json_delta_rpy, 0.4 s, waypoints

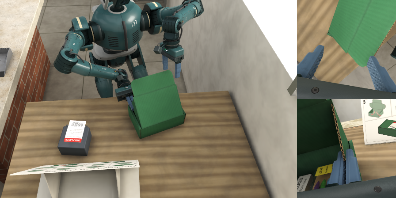R 536 -100 104, 100 -2 -7, -2 -100 -3, 2. L 532 84 277, 26 -3 -97, -95 -18 -25, 77. Base. Camera 1232 -334 1061, -58 26 -77, 38 92 2

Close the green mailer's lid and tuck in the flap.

{"right": {"position": {"x": 0.2, "y": -0.4, "z": -1.4}, "rotation": {"roll": 0.3, "pitch": 0.6, "yaw": 0.0}, "grip": 0.00}, "left": {"position": {"x": 23.8, "y": -35.2, "z": -19.6}, "rotation": {"roll": 3.5, "pitch": 5.5, "yaw": -9.9}, "grip": 0.73}, "base": {"forward": 0.2, "left": -0.1, "turn_left": 0.0}}
